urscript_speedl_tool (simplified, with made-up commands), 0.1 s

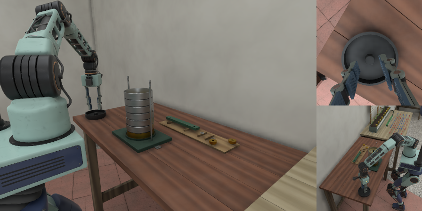R -375 307 1097, 0 100 0, 100 0 -4, 41. Base. Camera 373, -1 27 96, 100 2 0

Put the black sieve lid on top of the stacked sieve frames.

speedl(in_tool([-0.002, 0.002, 0.097, 0.00, 0.00, 0.00]), a=5)
rq_move(178)
set_base([0.000, 0.000, 0.00])
